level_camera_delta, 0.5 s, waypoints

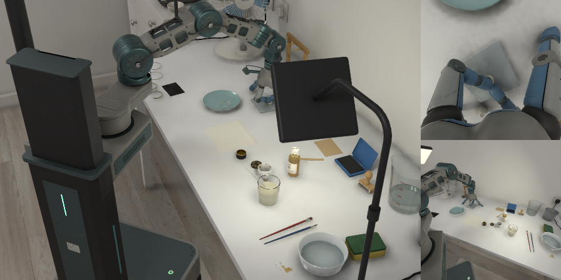R 201 1214 1894, 0 100 1, 83 0 55, 0, tips 0 -9 128, 119 0 143, 0 8 127, -121 0 141. Camera 1213, -1 59 81, 100 2 0

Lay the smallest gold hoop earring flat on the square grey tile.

R500506499500504500501t500502499i501500498m500499499r500500500
